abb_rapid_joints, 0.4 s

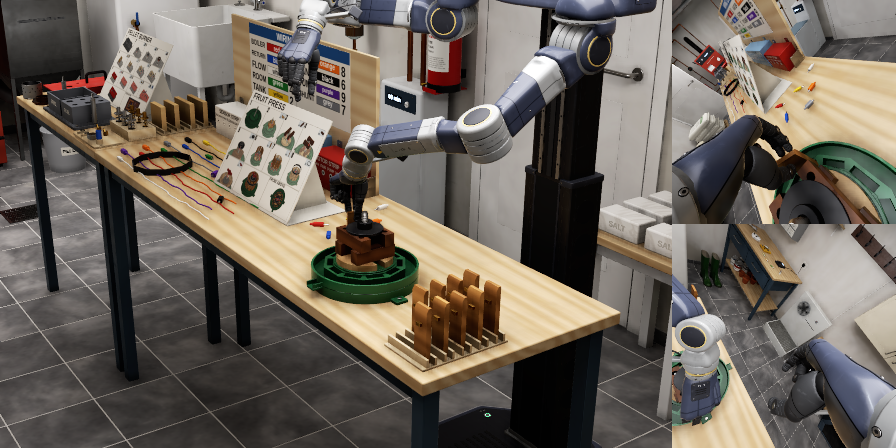R joints 62 91 -72 103 88 -71 11, 500 -212 433, 0 0 -100, 86 50 0, 28, tips 15 17 125, 15 77 125, 6 44 74, -10 40 66, -21 39 60. L joints -1 62 -93 60 100 -50 -59, 403 -156 139, -1 -2 -100, 31 95 -2, 17, tips 15 -31 125, 23 -63 126, 7 -63 125, -10 -40 66, -21 -40 59. Torso joints 786. Base. Camera 1618 1647 979, -50 -78 -37, -84 54 -1
T_ROB_R: MoveAbsJ [62.2,90.7,-72.2,102.6,87.6,-70.9,11.0], vmax, fine, tool0;
T_ROB_R: g_MoveTo 28.3;
T_ROB_R: Set_thumb [15.1,17.0,124.5];
T_ROB_R: Set_index [14.8,76.8,125.0];
T_ROB_R: Set_middle [6.0,43.7,74.4];
T_ROB_R: Set_ring [-9.8,40.4,65.8];
T_ROB_R: Set_little [-21.5,39.2,59.8];
T_ROB_L: MoveAbsJ [-1.0,62.2,-92.7,60.3,99.9,-49.6,-59.1], vmax, fine, tool0;
T_ROB_L: g_MoveTo 17.3;
T_ROB_L: Set_thumb [14.9,-30.8,124.7];
T_ROB_L: Set_index [23.3,-63.1,125.7];
T_ROB_L: Set_middle [6.6,-63.2,125.5];
T_ROB_L: Set_ring [-9.8,-40.2,65.6];
T_ROB_L: Set_little [-21.1,-39.5,59.1];
Set_torso [786.4];
Set_base [0.0,0.0,0.0];

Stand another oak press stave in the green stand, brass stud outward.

T_ROB_R: g_MoveTo 28.0;
T_ROB_R: Set_thumb [14.9,16.8,124.5];
T_ROB_R: Set_index [14.5,76.4,125.0];
T_ROB_R: Set_middle [5.9,43.3,74.7];
T_ROB_R: Set_ring [-9.8,40.4,65.9];
T_ROB_R: Set_little [-21.3,39.2,59.9];
T_ROB_L: MoveAbsJ [-0.3,63.5,-92.6,62.4,99.2,-50.3,-56.6], vmax, fine, tool0;
T_ROB_L: g_MoveTo 17.4;
T_ROB_L: Set_thumb [15.0,-31.1,124.8];
T_ROB_L: Set_index [23.1,-62.2,125.7];
T_ROB_L: Set_middle [6.6,-62.5,125.5];
T_ROB_L: Set_ring [-9.8,-40.0,65.5];
T_ROB_L: Set_little [-21.7,-39.5,58.5];
Set_base [0.0,0.1,0.0];
